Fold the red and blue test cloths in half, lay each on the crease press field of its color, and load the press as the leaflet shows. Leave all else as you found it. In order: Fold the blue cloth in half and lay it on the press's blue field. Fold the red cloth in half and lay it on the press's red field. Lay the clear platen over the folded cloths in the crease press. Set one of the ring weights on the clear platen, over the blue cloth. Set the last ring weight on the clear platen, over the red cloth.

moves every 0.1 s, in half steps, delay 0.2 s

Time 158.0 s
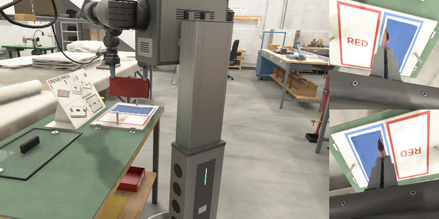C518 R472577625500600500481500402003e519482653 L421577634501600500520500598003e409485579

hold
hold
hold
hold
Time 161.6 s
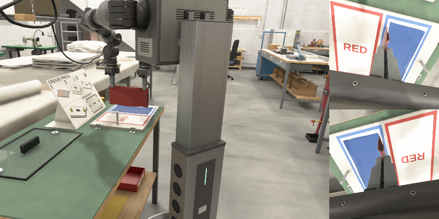C518 R471595623500600500482500402003e516496651 L420595632501600500518500598003e409498578

R492558456 L490558455
R491554449 L490554446
R490548446 L491548445
R491548445 L489548444
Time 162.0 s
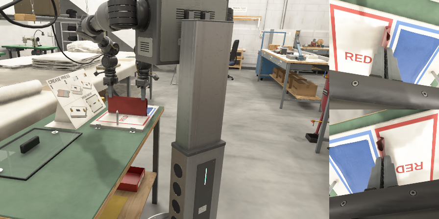C518 R469608614500600500483500402003e511506645 L419608623500600501518499598003e404505574

R490548442 L491548445
R490548442 L489548444
R491546445 L491548445
R491546449e473536458 L490546446
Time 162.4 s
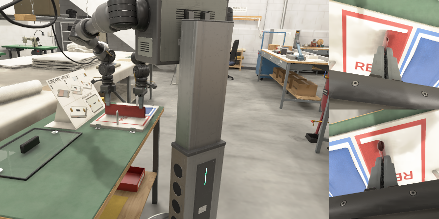C518 R467618603500600500482500402003e505515638 L417617612500600501518499598003e398511567

R491544454e477534460 L494544453e486522478
R491540458e487542463 L493540459
R495534464e500548471 L495534464
R497528470e499538475 L495528469
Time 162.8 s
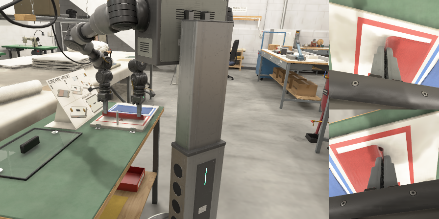C518 R465626594500600500482500402003e501523630 L415626603500600501518499598003e394516562

R498522477e497526479 L496522476
R496516480500500500506 L496516480498500499506
hold
R498500495500500500512 L500500496500500500513
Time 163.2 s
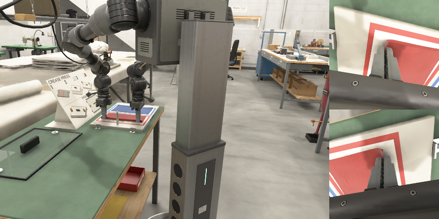C518 R465631589500600500482500402003e501529626 L414631598500600500518500598003e393519558

R500496500 L501496498
R501494498500500500507 L501494498500500500506
R501494498
L500496500
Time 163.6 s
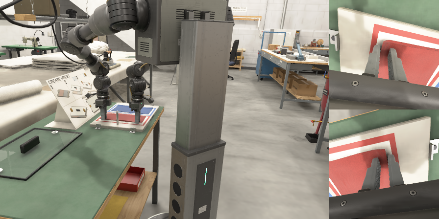C518 R464631588500600500482500402022e500529625 L414631597500600500518500598022e392519558

hold
L500498500
hold
hold
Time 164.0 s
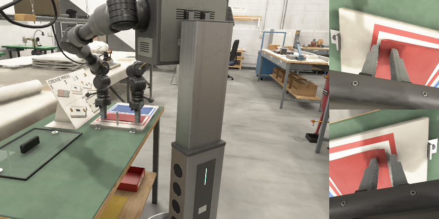C518 R464631588500600500482500402022e500529625 L414630597501600500518500598022e392518558

R500474500500500500503 L500478500499500502503
R502446501500500500506 L501452498499500502509
R505422507 L502428496500498500500
R514418513500498500505 L503420490500496500521
R528422529500494500500 L503420479500494500500
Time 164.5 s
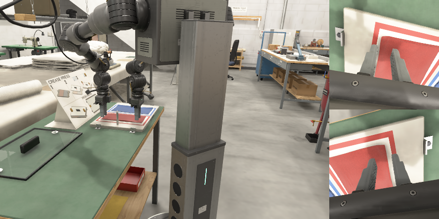C518 R465622588500600500482500402028e500524628 L414623596500600500518500598031e389513557

R546436548500492500504e531444559 L505426467500490500515
R564456566500490500500e551454569 L506444459500488500500
R573468579500488500505 L506458461500488500500
R578474586501486498500 L504478473
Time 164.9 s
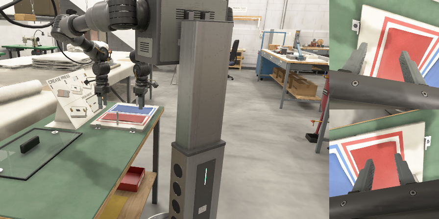C518 R472609596499600500487500401037e506513640 L415608591500600501512499599060e383504552

R578474586500486500504
R579476585500486500500 L503500499498500499500
R579476585500486500505e600462559
R579476585501486498500
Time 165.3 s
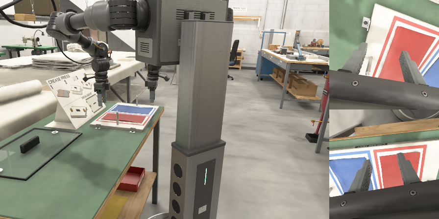C518 R488604614499600500497500400046e525508654 L415605587500600500508500600060e381502550

R580474587501486498503
R579476585498486499500
R578474586500486500505
R578476586500488500500e609460521
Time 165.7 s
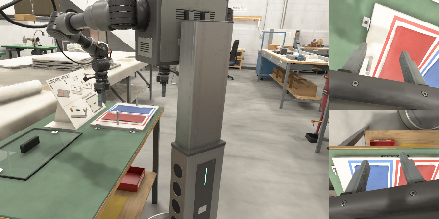C518 R504599631500600500507500400054e546500663 L415605587500600500508500600060e381502550

R578476586500488500504
R578476586500486500500
R579474585500486500504
R577476584501486498500
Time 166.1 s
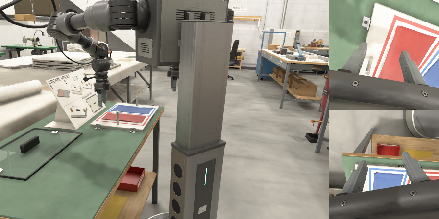C518 R519594648499600500516500401063e569493667 L415606587500600500508500600060e381503550

R575476580501488498500
R563480568500490500500e568478488
R550484553500492500500e554482490
R527490531e525486494
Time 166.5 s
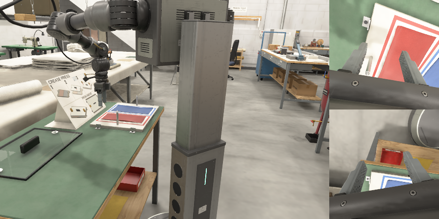C518 R534589663500600500524500403067e586489665 L415605588500600500508500600060e381502550

R509496513503498499503e505496498
hold
hold
hold
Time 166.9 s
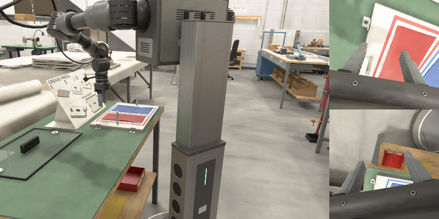C518 R537588667500600500526501403070e590487664 L415605587500600500508500600060e381502550

R501500498
hold
hold
hold
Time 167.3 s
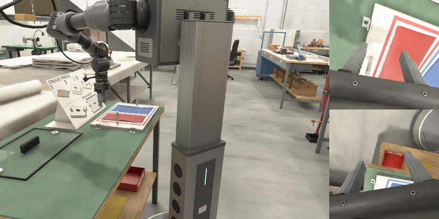C518 R537588667500600501526501403070e589487664 L415605587500600500508500600060e381502550

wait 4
R498500499
hold
hold
hold
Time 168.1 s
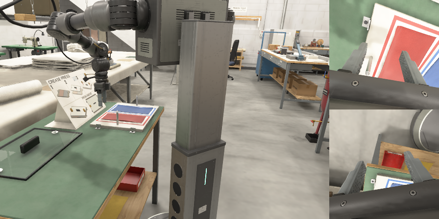C518 R537588667500600501526501403070e589487664 L415605587500600500508500600060e381502550

B500500499
B500500493
B500500480
R503500499 L502500501 B500500464
R506500501 B500500449
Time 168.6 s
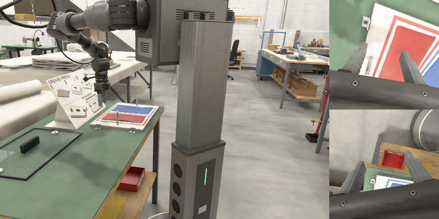C518 R538588667500600501525501403070e592487663 L416606589500600500509500600060e382502553

L505498504 B500500439
R506500500 B500500430
B500500424
L500500500 B500500422
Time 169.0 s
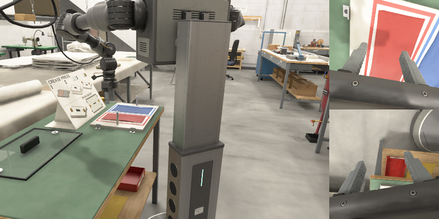C518 R561588663500600501510501401070e615487649 L427606604500600500524500597060e389502576

B500500424
B500500428
L500500498 B500500436
B500500447
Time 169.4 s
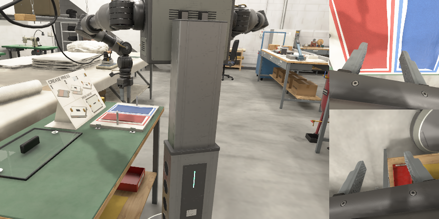C518 R591588651500600501488501401070e641487626 L448606623500600500545500589060e404502604

B500500460
L496500498 B500500474
R494500500 L494500498 B501500489
R494500502 L494500498 B507500498
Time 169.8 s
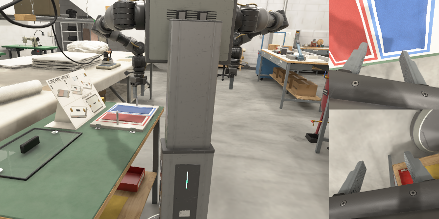C518 R609588640500600501474501403070e653487611 L464605633500600500557500582060e416503618

B518500501
B531500500
B543500500
B553500500
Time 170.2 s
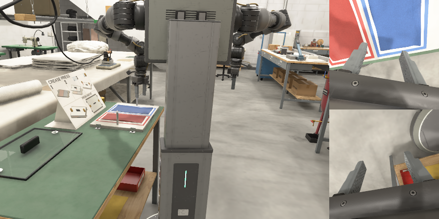C518 R609587643500600501473501404070e653487617 L464605637500600501558499582060e415502625

B561500500
B565500499
B565500499
B563500500
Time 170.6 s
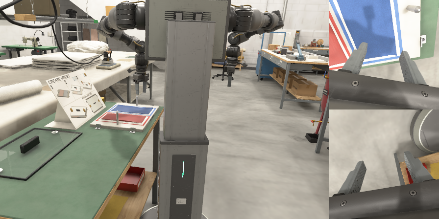C518 R608588667500600501473501404070e651487641 L463605660500600500558500582060e414502649

B559500500
B552500500
B542500500
B529500500
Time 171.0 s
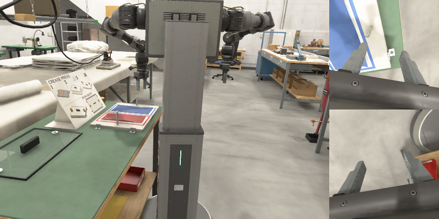C518 R606588693500600500473500404070e650487666 L461606686500600500558500582060e412502673

B517500500
B506500502
B500500508
B499500517
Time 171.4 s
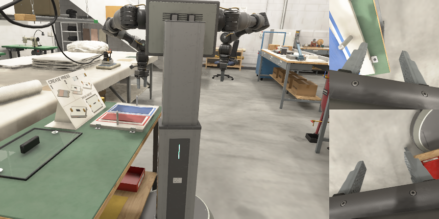C518 R606589704500600500473500404070e649487674 L460606697500600500558500582060e412502681

B499500527
R494500504 B500500536
L494502502 B500500544
R496498502500498500500 B500500551
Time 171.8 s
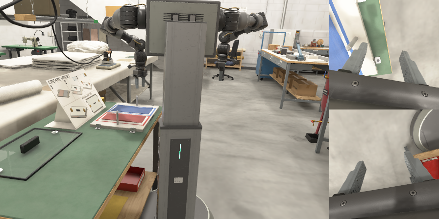C518 R600588707500600501478501402070e643487682 L455605693500600500553500584060e405502674

B500500558
B500500564
R498500498 L500500498 B500500570
Le502494502 B500500575
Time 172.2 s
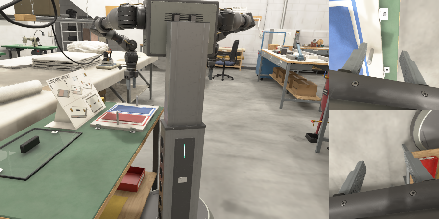C518 R580588718500600501494501400070e625487701 L438605682500600500540500592060e392502654

B500500580
L498500500 B500500582
L499500497500498500500 B500500586
B500500587
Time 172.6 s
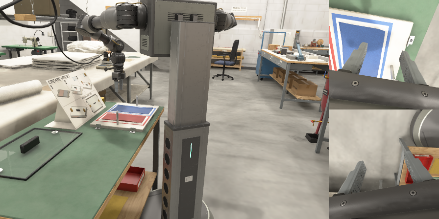C518 R549588728500600500516500401070e596487722 L419606662500600500519500598060e380502624

R498498499 B500500587
B500500586
B500500586
B500500583
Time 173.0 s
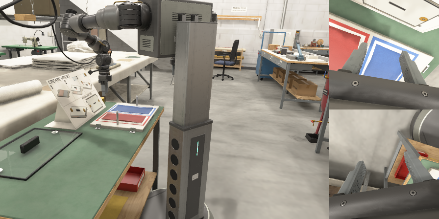C518 R512588730500600500540501408070e559487736 L403606634500600500494500600060e374502588

L501498498 B500500580
B500500575
R503500500 B500500569
B500500564
